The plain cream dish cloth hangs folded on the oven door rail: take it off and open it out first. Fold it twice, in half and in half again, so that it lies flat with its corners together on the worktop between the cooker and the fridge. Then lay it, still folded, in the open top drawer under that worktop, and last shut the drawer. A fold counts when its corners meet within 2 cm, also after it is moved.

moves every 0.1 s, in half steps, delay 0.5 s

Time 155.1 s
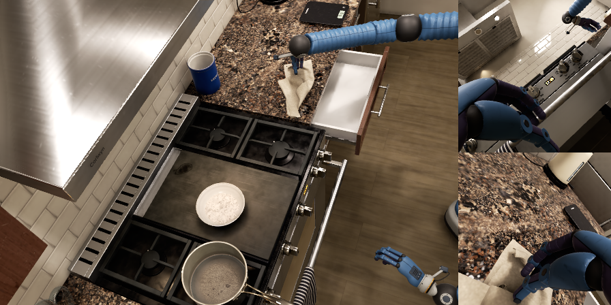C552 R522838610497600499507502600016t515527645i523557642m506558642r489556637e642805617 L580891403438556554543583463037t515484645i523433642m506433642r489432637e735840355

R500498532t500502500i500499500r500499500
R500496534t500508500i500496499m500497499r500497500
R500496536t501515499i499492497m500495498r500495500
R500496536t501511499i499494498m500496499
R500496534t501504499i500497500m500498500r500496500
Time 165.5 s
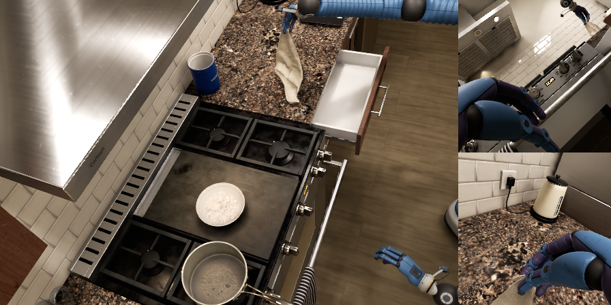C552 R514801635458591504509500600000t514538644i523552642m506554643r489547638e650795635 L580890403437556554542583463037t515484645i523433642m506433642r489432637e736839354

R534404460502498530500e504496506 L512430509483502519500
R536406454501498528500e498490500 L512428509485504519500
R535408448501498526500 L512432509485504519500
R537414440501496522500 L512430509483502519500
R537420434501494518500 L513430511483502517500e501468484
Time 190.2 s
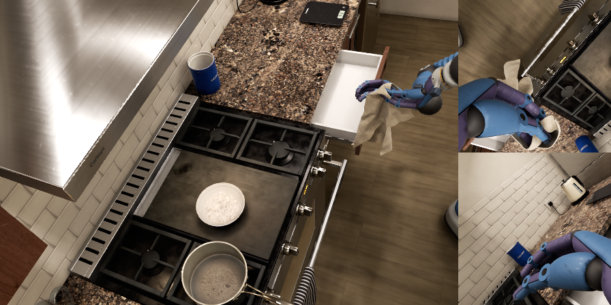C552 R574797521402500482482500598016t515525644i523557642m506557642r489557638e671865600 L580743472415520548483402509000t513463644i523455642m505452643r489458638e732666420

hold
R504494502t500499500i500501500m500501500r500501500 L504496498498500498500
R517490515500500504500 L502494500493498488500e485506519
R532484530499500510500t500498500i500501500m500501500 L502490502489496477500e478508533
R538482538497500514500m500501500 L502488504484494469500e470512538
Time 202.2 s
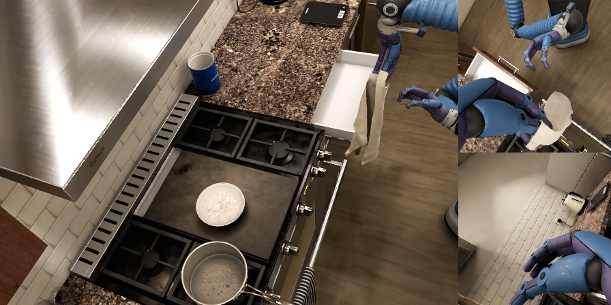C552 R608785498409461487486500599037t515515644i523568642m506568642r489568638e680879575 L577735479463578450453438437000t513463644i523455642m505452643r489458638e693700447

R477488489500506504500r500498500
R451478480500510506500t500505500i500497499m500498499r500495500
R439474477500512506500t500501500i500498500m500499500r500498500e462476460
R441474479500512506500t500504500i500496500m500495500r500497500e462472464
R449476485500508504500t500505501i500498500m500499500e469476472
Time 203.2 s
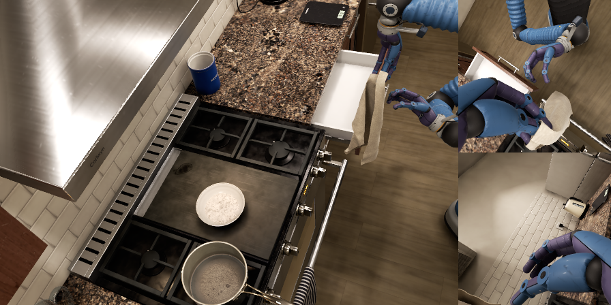C552 R595781495410457495495500600032t515518644i523565642m506566642r489565638e673874567 L577736479463578450453438437000t513463644i523455642m505452643r489458638e693700447

R474484495e488488493
R480486497e490490495
R484484499e490490497
R486486499e490490497
R486484499
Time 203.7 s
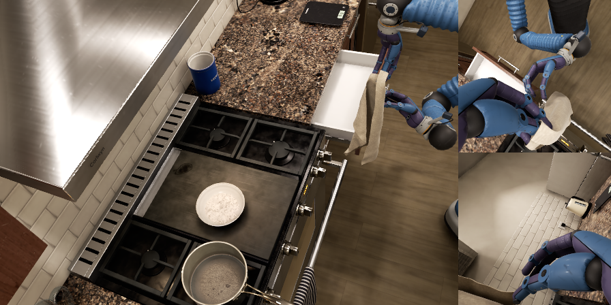C552 R584778493410457497497500600022t515525645i523561642m506563642r489563638e668870563 L577735479463578450453438437000t513463644i523455642m505452643r489458638e693700447

R486484497
R488486497
R488488499
R494490498
hold
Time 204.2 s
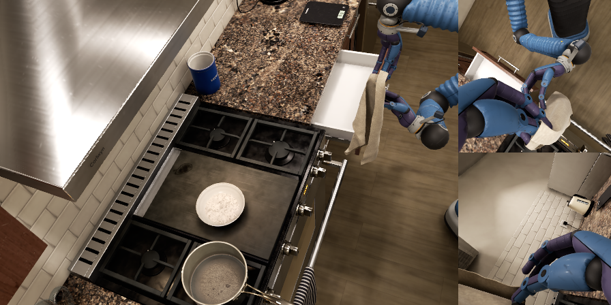C552 R578775492410457497497500600026t515521644i523563642m506562642r489563638e664867561 L577735479463578450453438437000t513463644i523455642m505452643r489458638e693700447

hold
hold
hold
hold
hold
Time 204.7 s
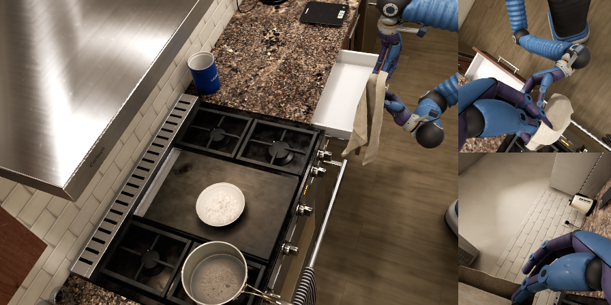C552 R574772492410457497497500600026t515521644i523563642m506562642r489563638e662865560 L577735479463578450453438437000t513463644i523455642m505452643r489458638e693700447

R504494498
hold
hold
R504496500
hold
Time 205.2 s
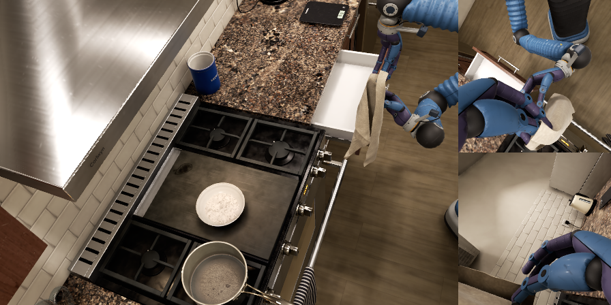C552 R574772492410457497496500600026t515521644i523563642m506562642r489563638e662865560 L577735479463578450453438437000t513463644i523455642m505452643r489458638e693700447

hold
R498494498t500502500i500498500m500498500r500497500
R492492496t500503500i500499500m500499499r500496500
R488490495t500512500i499495498m500497498r500495500
R490492497t500502500i500498500m500497500r500498500
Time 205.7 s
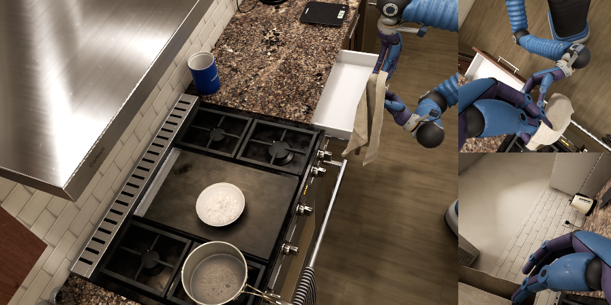C552 R574772492410457497496500600026t515521644i523563642m506562642r489563638e662865560 L577735479463578450453438437000t513463644i523455642m505452643r489458638e693700447

R496494498t499500500i500497501m500497501r500499500
R500496498i500498501m500498501
Rt500509499i499498499m500500499r500498500
Rt500501500i500499500m500499500
Rt501500500r500497500
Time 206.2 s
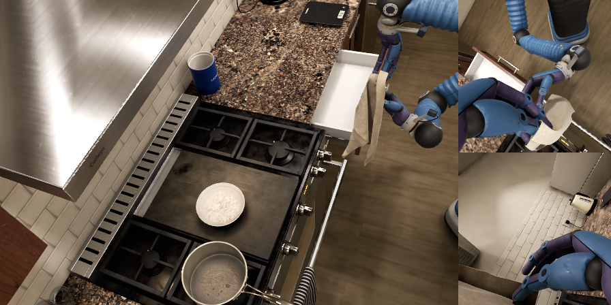C552 R572771492410457497496500600020t515526645i523561641m506561641r489559638e661864559 L577735479463578450453438437000t513463644i523455642m505452643r489458638e693700447

Rt501508500i500494499m500496500r500494500
Rt501519499i499490497m500494498
Rt501521498i498489496m500494498
Ri499492497m500494498r500497500
Rt501512498
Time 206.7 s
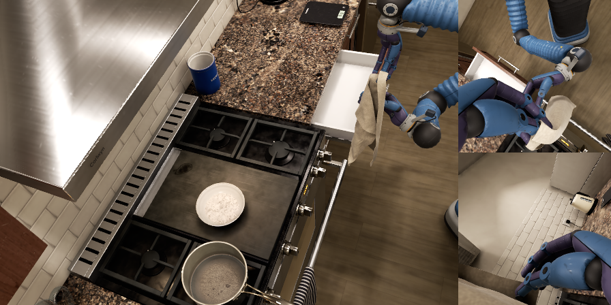C552 R571771491410457497496500600011t515531644i522557641m506558641r489557638e661863559 L577735479463578450453438437000t513463644i523455642m505452643r489458638e693700447

Rt501515497i499490497m500495499r500498500
Rt502522496i498488496m500494498r500498500
Rt502523495i497487495m499493498
Rt502524495i497487495m499492498r500498500
Ri497486494
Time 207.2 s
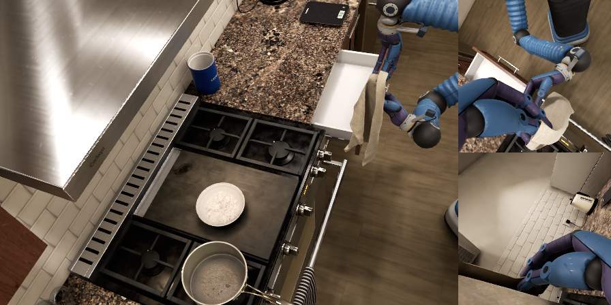C552 R571771491410457497496500600000t515539644i522552641m506552641r489550638e661863559 L577735479463578450453438437000t513463644i523455642m505452643r489458638e693700447

Rt503525495m500492497r500498500
Ri497486494
hold
hold
Ri498486494
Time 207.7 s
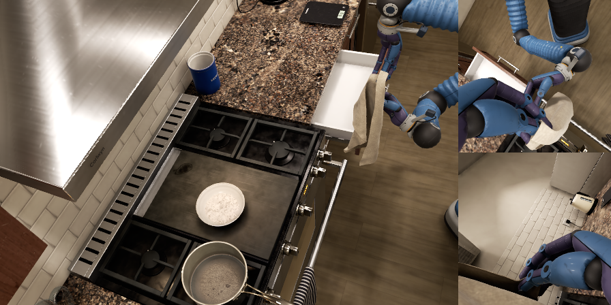C552 R571771491410457497496500600000t514539644i522550641m505551641r489547638e661863559 L577735479463578450453438437000t513463644i523455642m505452643r489457638e693700447

hold
Rm500492497
Rr500499500
R508490504504498498500 L504496496502506502500
R517478515518496491500e496496540 L501496488500520502500e489516477
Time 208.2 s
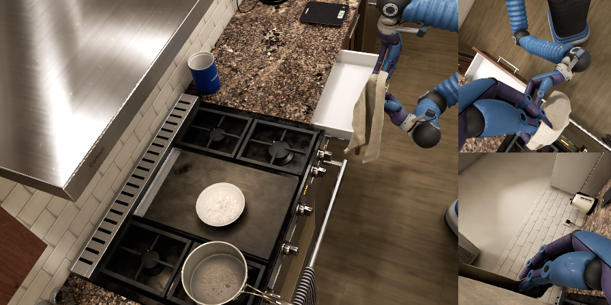C552 R571771491410457497496500600000t514539644i522550642m506550642r489545638e661863559 L577735479463578450453438437000t513463644i523455642m505452643r489457638e693700447

R523470525529492484500e493490564 L503496480498532502500e486524457
R524466529531490480500e492488571 L501498476498536502500e483528449
R523464527531490480500e491484567 L501498476498538502500e483532449
R523462523533492482500e487478563 L499498474498538504500e483536451
R521462519533492482500t504525495e485474559 L499498474498536504500e484538453
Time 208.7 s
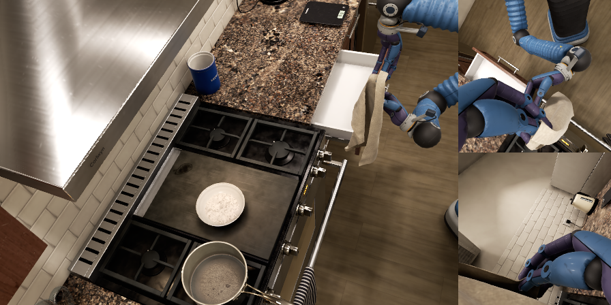C552 R571771491410457496496500600000t514539644i523549642m506550642r489545638e661863559 L577735479463578450453438437000t513463644i523455642m505452643r489457638e693700446

R519462515531490482500i497487494e485470553 L497500474498536502500e486534461
R519460511531490482500e482464547 L497496476500534502500e492522470
R516462507531492482500m500491496e478462539 L499498478500530502500
R514464503529492482500e476460533 L501498480498528502500
R512464499529490482500 L499498480498528502500
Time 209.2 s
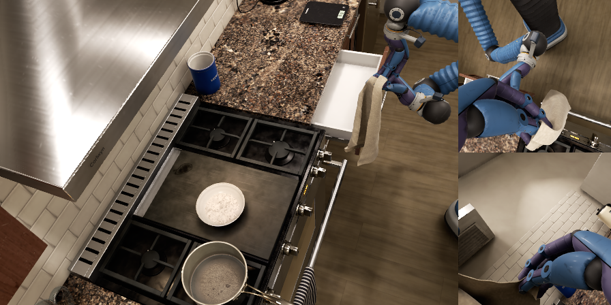C552 R576763498405477479486473595000t513540644i523549642m506550642r489544638e658859577 L575735474446576465436435458000t512463644i523455642m505452643r489458638e692704431

R510462497531490482500 L499498478498530502500
R510460493531492482500t504525494 L497500478498530502500e501504486
R510460491529492482500 L497500478498528502500e503502490
R510460493529490482500t504526495i497486494r500499500 L499498478500528502500
R510462493529490482500t504527495m499489496r500498500 L497500478500528502500
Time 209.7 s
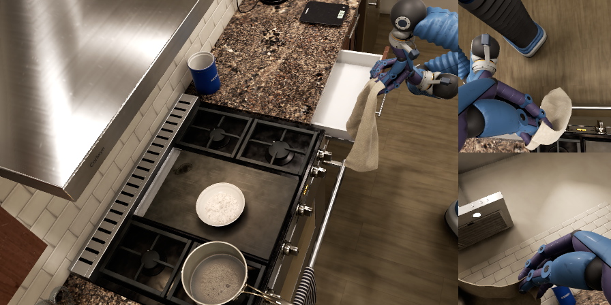C552 R580757500405499469473452584000t513540644i523548642m506551642r489544638e653849588 L573736470437575481428434477000t512463644i523455643m505452643r489458638e691707420

R508460492529492482500i496485493e470440508 L495498478498528504500
R508462492531492482500i496486493e472436505 L497498478498528504500
R510462491531490482500e474438501 L497498476498528502500i496515492m500511494
R510462491529490482500e476440497 L497500478498528502500
R508462492529492482500 L495500478500528502500t505473495
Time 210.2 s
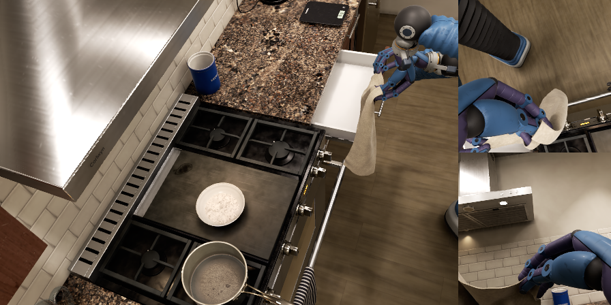C552 R582748499411526464456436563000t513540643i523548642m506551642r489544638e644835591 L571737465432574499426432501000t512463644i523455643m505452643r489458638e693707413

R508466492525492485500 L497498480500524502500i494512494
R508480494 Lt505473494i494511494m500512494
R506492498504498498500
hold
Lt505472495i495512494m501513495
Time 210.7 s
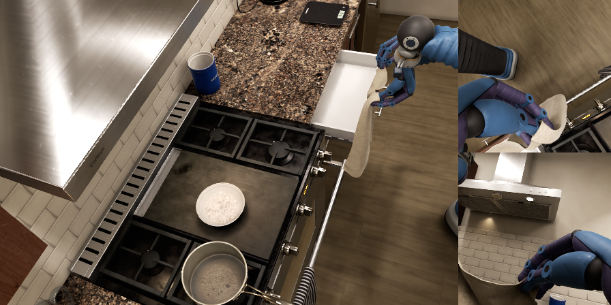C552 R584740497420550468440430539000t512541643i523548642m505551643r489542638e636818591 L569737460433572516431431521000t512462644i525458641m505451643r489458638e694710407

L504496498500502500500
hold
Li495513493
L504496498
hold
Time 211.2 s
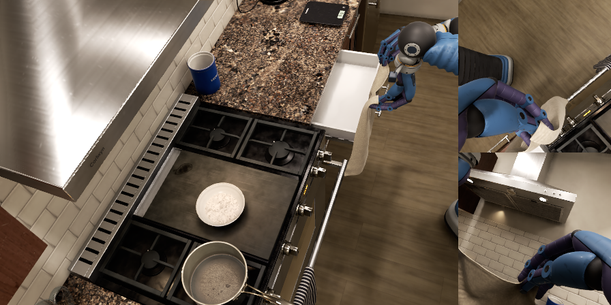C552 R585737496425559471434430529000t512541643i523548642m505551643r489542638e634810590 L568738458434572523434430528000t512462643i524458641m505451643r489458638e694711405

hold
hold
Lm498513494
hold
hold
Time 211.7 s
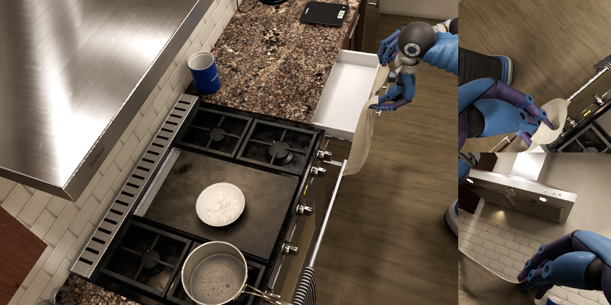C552 R585737496425559471434430529000t512541643i523548642m505551643r489542638e634810590 L568738458435572524434430529000t513462643i524458642m507451643r489458638e694711405

hold
hold
hold
hold
hold
